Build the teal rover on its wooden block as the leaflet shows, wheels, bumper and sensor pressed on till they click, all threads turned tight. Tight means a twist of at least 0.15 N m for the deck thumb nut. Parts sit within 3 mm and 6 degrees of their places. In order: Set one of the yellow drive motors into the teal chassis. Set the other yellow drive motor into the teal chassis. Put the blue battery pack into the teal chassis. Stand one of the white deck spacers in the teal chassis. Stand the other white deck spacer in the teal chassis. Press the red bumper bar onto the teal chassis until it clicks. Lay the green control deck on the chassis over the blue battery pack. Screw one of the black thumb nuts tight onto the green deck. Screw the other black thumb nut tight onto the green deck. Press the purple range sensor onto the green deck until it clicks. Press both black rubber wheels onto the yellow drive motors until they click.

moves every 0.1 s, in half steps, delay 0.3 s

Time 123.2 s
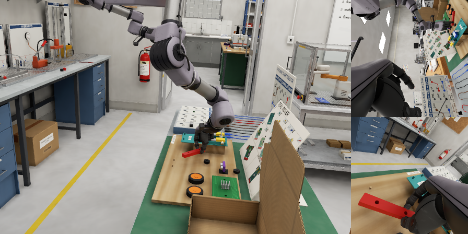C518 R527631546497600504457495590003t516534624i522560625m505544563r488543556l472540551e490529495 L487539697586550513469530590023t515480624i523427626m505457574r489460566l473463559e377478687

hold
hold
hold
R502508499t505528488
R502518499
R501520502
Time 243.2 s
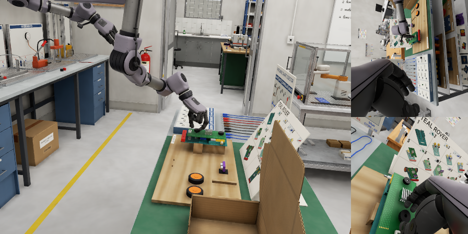C518 R529616577499600499597500476028t515525624i522568625m505568625r489540565l473538559e452539525 L412539683538577552428489569024t515473624i522434625m505433625r489460566l473462559e309485641

R502500499503402500500
R502498499503408500500
R502498499503408500500
R500500500501406502500
R500500500501402502500
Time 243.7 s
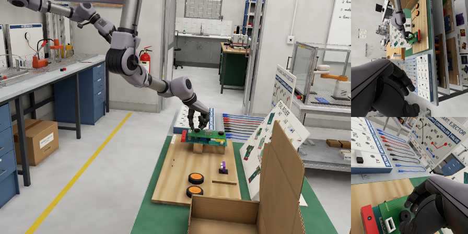C518 R528616576500600499577501564028t515525624i522568625m505568625r489540566l473538560e458537508 L412539683538577552428489569024t515473624i522434625m505433625r489460566l473462559e309485641

R500498500502398503500
R500498500502392503500
R501498502502392503500
R501498502501392504500
R503496500500392503500
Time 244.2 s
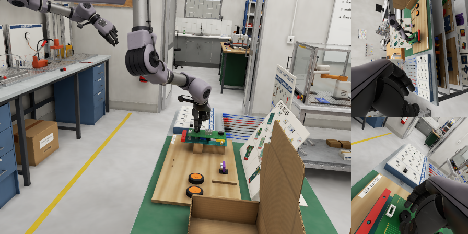C518 R528616576501600499500501600028t515525624i522568625m505568625r489540566l473538560e480534501 L412539683538577552428489569024t515473624i522434625m505433625r489460566l473462559e309485641

R502498499500394503500
R500500500498390504500
R500502503498392504500
R500502503498390501500
R498504501498404501500
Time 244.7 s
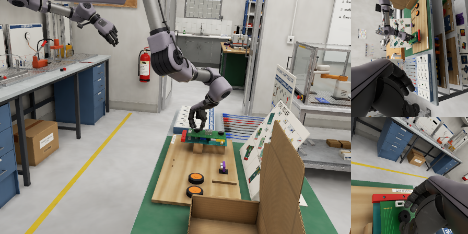C518 R529616576502600501418501557028t515525624i522568625m505568625r489540566l473538560e495536520 L412539683538576552428489569024t515473624i522434625m505433625r489460566l473462559e309485641

R498508501497430502500
R500512500497460502500
R500508500497482500500
R500502500497494500500
hold
